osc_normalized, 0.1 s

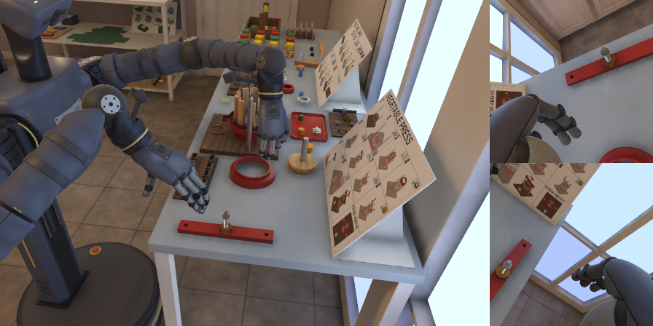R 485 -248 199, -1 0 -100, 100 0 -1, 96, tips 15 -12 123, 21 106 124, 4 106 125, -13 107 122, -28 104 102. L 630 30 157, -11 29 -95, -32 89 31, 32, tips 15 -23 124, 24 -70 126, 6 -70 125, -10 -40 66, -22 -39 59. Base. Camera 688 -775 689, -10 80 -59, 99 15 4

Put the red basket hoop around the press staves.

[-0.019, 0.000, 0.006, 0.000, -0.005, 0.000, -1.00, 0.000, 0.000, 0.000, 0.000, 0.000, 0.000, 0.000, 0.000, 0.000, 0.000, 0.000, 0.000, 0.000, 0.000, 0.000, -0.017, 0.000, 0.009, 0.004, -0.003, 0.000, 0.33, 0.000, 0.000, 0.000, 0.000, 0.000, 0.000, 0.000, 0.000, 0.000, 0.000, 0.000, 0.000, 0.000, 0.000, 0.000, 0.003, 0.000, 0.009]
